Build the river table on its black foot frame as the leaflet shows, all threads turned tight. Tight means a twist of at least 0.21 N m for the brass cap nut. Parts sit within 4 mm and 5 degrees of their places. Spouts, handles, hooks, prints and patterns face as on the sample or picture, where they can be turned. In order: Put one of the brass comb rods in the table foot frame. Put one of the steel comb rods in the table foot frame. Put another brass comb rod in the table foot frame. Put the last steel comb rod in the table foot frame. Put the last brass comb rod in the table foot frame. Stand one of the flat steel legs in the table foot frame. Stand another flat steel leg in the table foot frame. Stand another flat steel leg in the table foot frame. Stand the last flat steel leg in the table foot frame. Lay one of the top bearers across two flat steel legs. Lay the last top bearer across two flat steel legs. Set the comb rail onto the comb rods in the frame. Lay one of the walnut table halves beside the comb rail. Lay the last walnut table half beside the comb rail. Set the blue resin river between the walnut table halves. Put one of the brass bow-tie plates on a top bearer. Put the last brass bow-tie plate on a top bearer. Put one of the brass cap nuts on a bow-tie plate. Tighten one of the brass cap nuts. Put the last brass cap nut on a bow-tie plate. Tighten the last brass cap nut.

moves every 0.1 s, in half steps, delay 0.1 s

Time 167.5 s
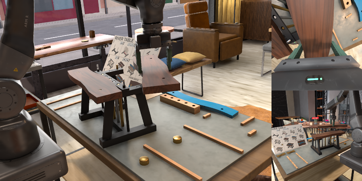C520 R508565479500600500598500519092e431461455

R444492580500466502500
R442494580502468500500
R440498582502472500500
R443502578500480502500
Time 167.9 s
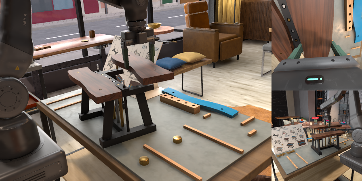C520 R496565497500600500590500544092e425460459

R452506566500488502500
R467510548
R478512528502498500500
R490512512
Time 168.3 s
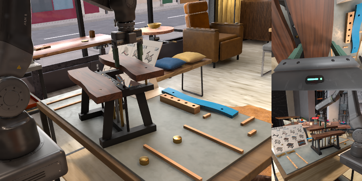C520 R487567510500600499586501551092e422461464

R496508503
R498504498
R498500498
R498498498
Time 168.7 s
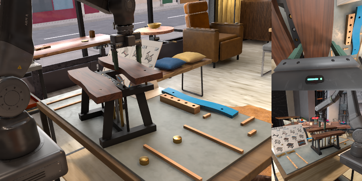C520 R486570511500600500586500552092e422461466

hold
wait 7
R497496496
R499500496500500502500
R501504496
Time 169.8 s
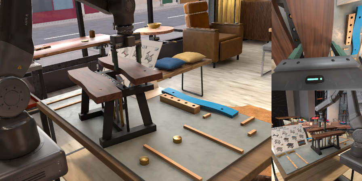C520 R486570511500600500586500552092e422461466

R500508498
R498508498
R498506498
R498506498
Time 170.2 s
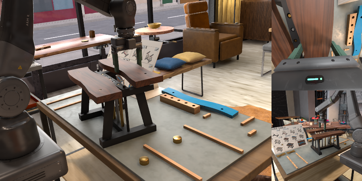C520 R486573511499600500586501552092e424462467

R498506498
R498506498
R498508498
R498508498
